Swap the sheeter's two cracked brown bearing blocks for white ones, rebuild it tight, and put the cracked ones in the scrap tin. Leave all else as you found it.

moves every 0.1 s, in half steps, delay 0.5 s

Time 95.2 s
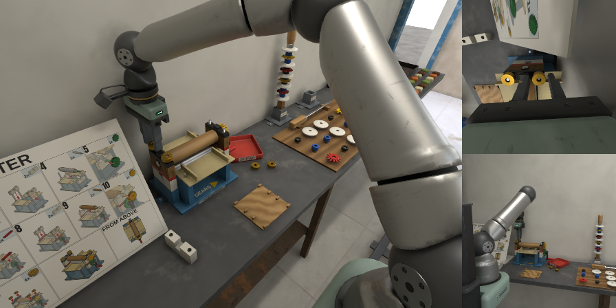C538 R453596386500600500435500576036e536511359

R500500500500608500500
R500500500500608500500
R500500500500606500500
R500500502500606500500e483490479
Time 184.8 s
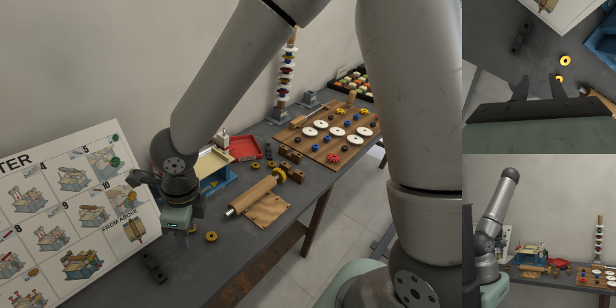C538 R477619331500600500510500599040e537489336

R407508415500474500500
R409508415500476502500
R409508415500476502500e428554468
R410508417500476500500e430560466
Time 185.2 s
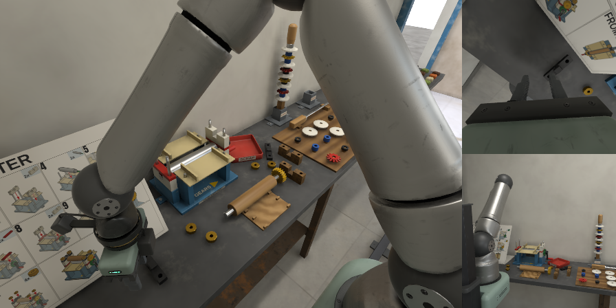C538 R454620309500600500488500599040e515499332

R416508421500476500500e434560460
R430506432500474502500e446552461
R443506447500476502500e460542466
R458504464500480502500e471532474
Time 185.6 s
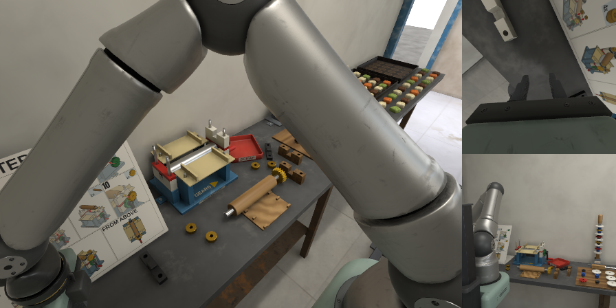C538 R436622291500600500471500596040e501506326

R473502477500484500500e483520483
R489502489
R496500498500498502500
R500500500
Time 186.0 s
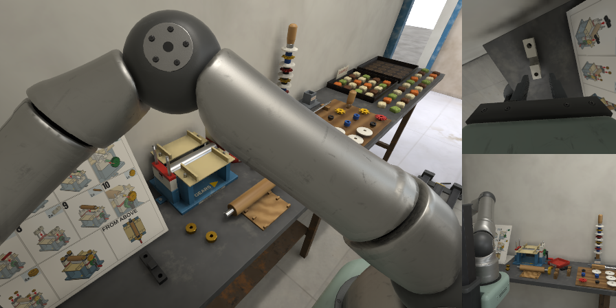C538 R419623275500600500453500588040e487520318

hold
R500502500
R502508502
R504518502
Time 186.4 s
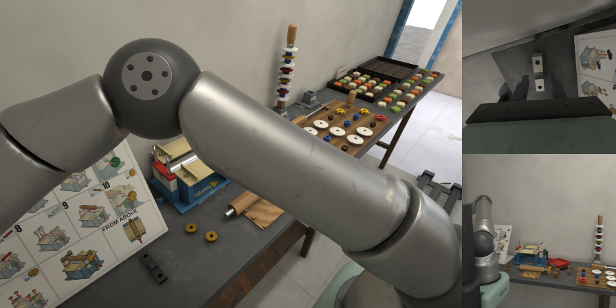C538 R414624270500600500445500584040e482525313

R504534502
R502544500
R502538500
R502526500
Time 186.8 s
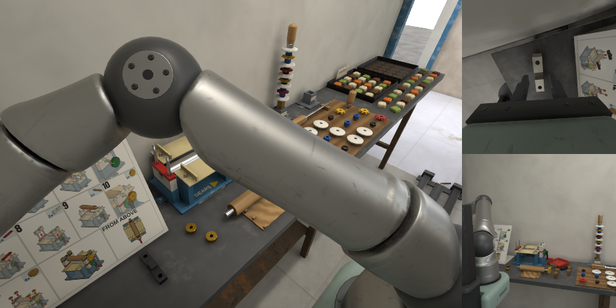C538 R414624270500600500445500584040e482525314

R500518502
R500510500
R500504500
R500500500
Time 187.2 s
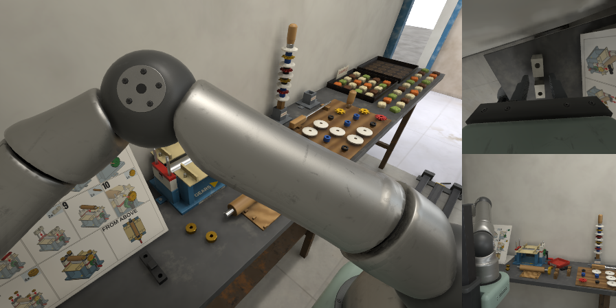C538 R415632271500600500445500584040e481528313

R498500500498500500461
hold
hold
hold
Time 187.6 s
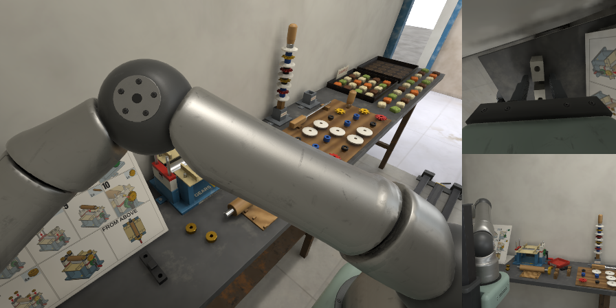C538 R415635271500600500445500584040e480530313

hold
hold
R500490500
R502478500500502500500
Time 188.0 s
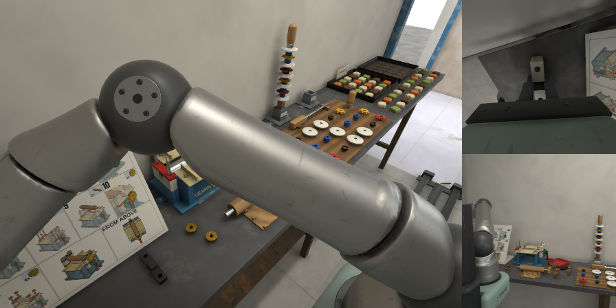C538 R415635271500600499445500584019e480530314

R502460504500508500500
R503442510500516498500
R511424523500524498500e529454514
R516410535500530500500e543442520
R523404553500532500500e553434525
R528404568500532498500e560434529
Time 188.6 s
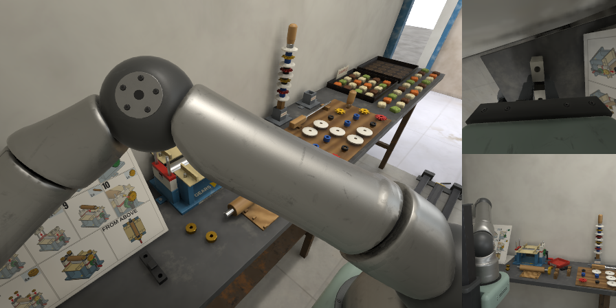C538 R415633271500600499446500584020e480528314

R530408578500530498500e564438530
R534414582500530500500e569442526
R537420586500532500500e571448524
R539424590500532498500e569454522
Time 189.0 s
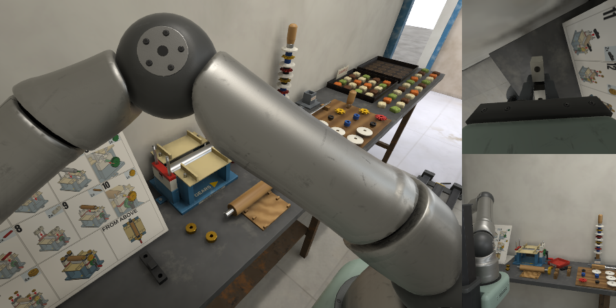C538 R417617276500600499461500592020e487518316

R539430594500532498500
R539436598500532500500
R541440600500530500500
R543442600500530498500
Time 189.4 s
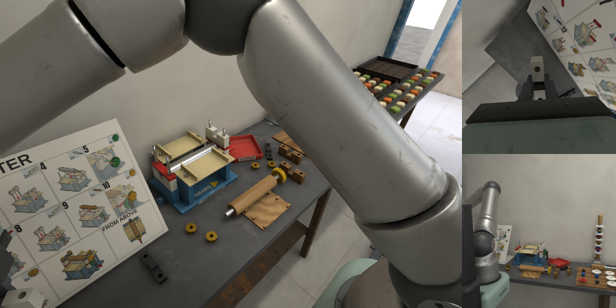C538 R423596292499600499485500599020e502503323

R542448602500532498500
R542454606500532500500e547486513
R544460609502532500500e543490516
R546466611502530500500
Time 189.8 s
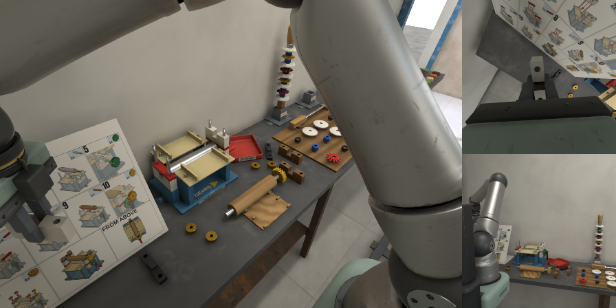C538 R433578316499600499513501599020e521492328

R546476613500530500500
R546488613500532500500
R546510611500532498500
R542534602500530500500
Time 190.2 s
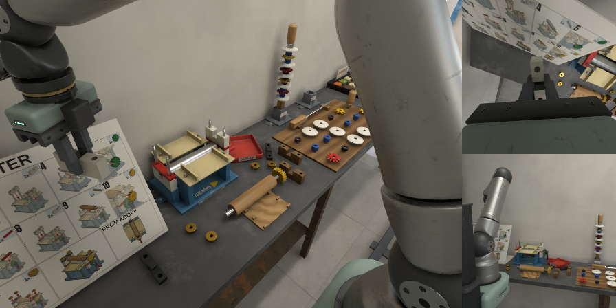C538 R441568337500600499534501594020e529489329

R532564576502526500500e506524538
R520584545502520500500
R507584518500510500500
R502572504
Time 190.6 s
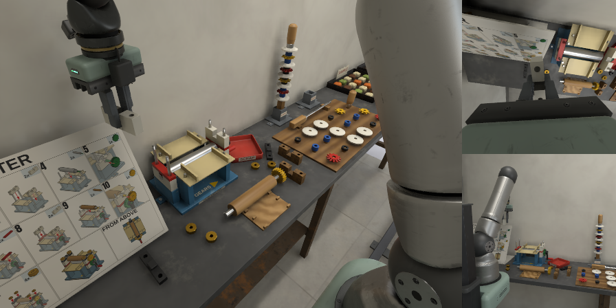C538 R451563362499600499555501583020e536488333

R498556498
R500544498
R500530500
R500518500
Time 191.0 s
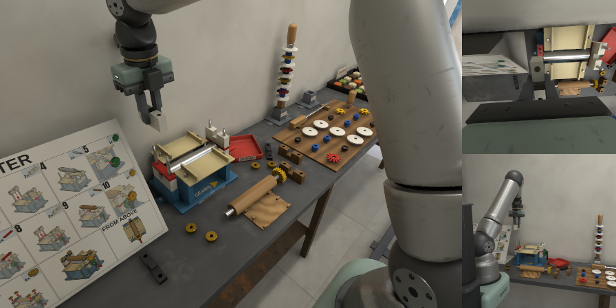C538 R458576380500600500571500570020e537493342

R500510500
hold
hold
hold
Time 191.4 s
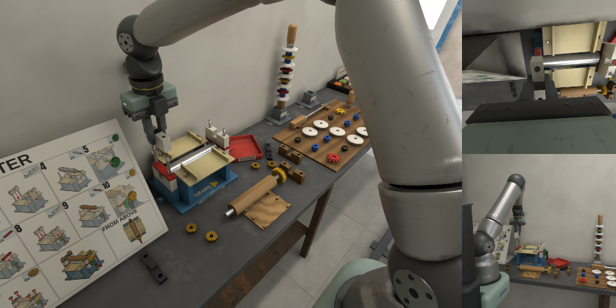C538 R459590380500600499572500570020e534497345

R500502500
R500506500502502500500
R500510500
R500512498500500500500
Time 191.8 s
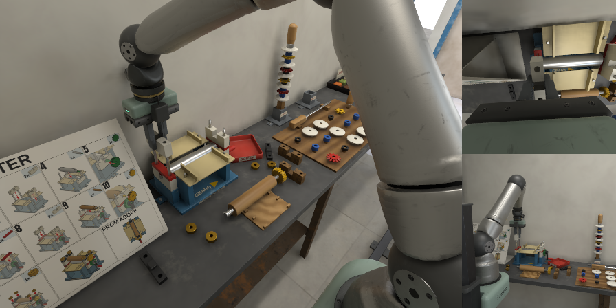C538 R458592380500600500572500570020e534498346

R500514498
R500514500
R500514500
R500512500
R500506500
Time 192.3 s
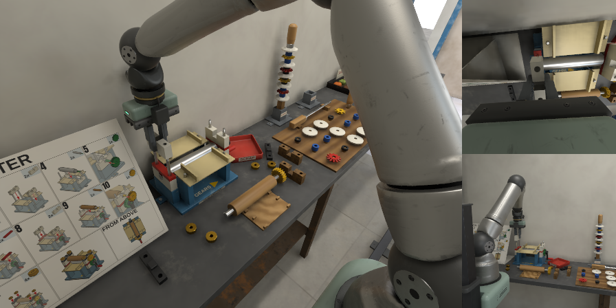C538 R458594380500600500572500569020e534498346

R500504500
hold
hold
hold
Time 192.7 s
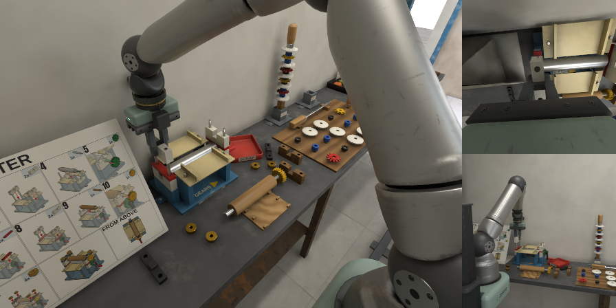C538 R459597380500600500572500569020e533499346

R500508500
R500518500
R500530500
R500538500
R500536500e495516516
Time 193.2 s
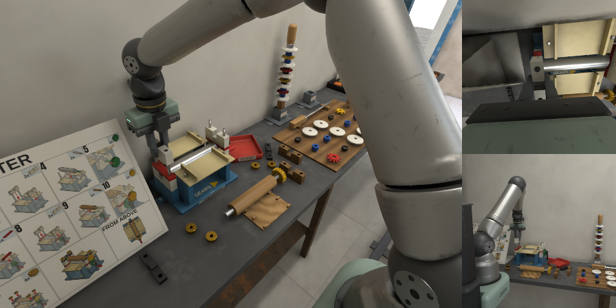C538 R459598380500600500572500569020e533499347

R500526500
R502518500
R500512500
R500506500
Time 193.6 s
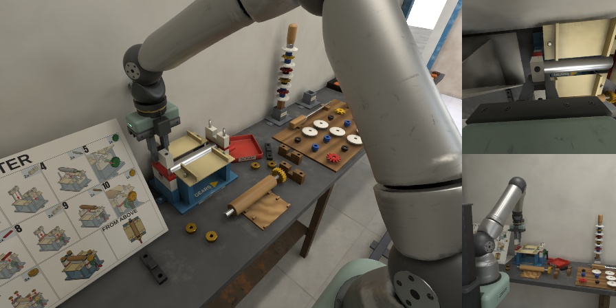C538 R458602380500600500572500569020e532501348

R500502500
R500502500
hold
hold
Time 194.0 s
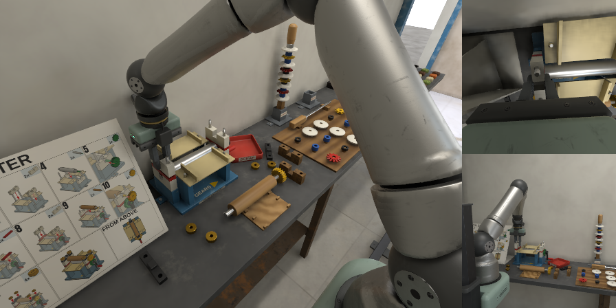C538 R459608380500600500572500569020e531503350

R500502500500500500515
hold
hold
hold
hold
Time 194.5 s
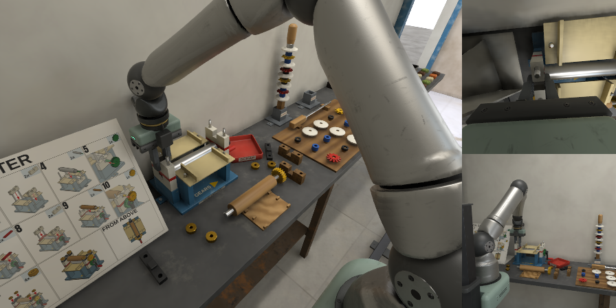C538 R458609380500600500572500569020e530504350

hold
R500490500
R500476500
R500460500
R500446502
R500430500
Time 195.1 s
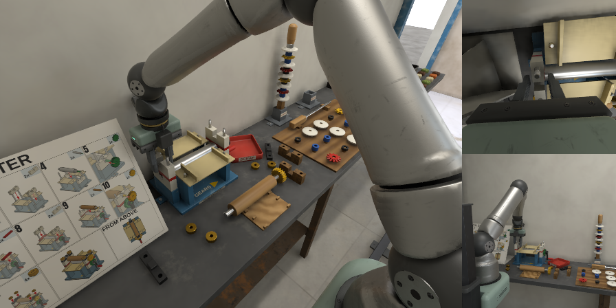C538 R458609380500600500572500569035e530504351

R508420498500498500523
R544434498500482500500
R586458499498466498500e573460478
R610490498498452498500e583466483
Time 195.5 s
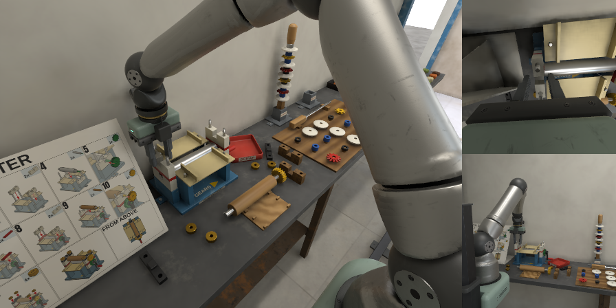C538 R458602380499600500572500569035e532502349

R616518498500440500500
R616536498500434500500
R614546498500434500500
R608556498500436500500
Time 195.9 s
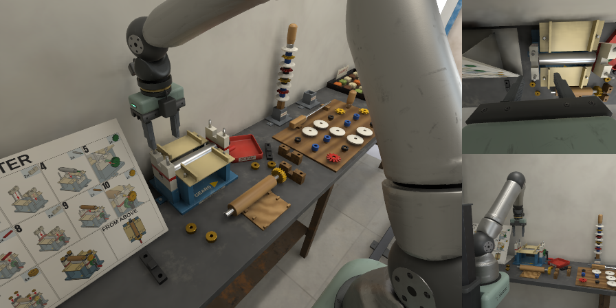C538 R465588380499600500565500576058e538494343

R604562498500436498500e563508511
R592572497500434498500
R580578498498434500500
R558574499498436500500
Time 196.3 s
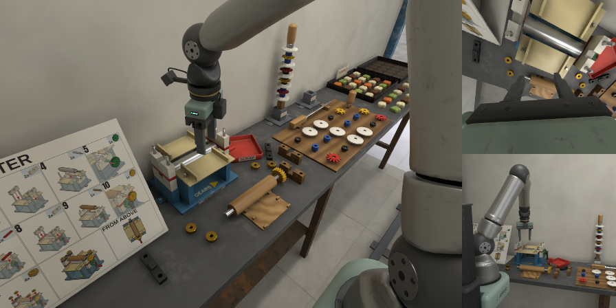C538 R491592380500600500524500597058e556488340

R536564500500438500500
R516548499502446500500
R506532498502460498500
R502516500500478498500
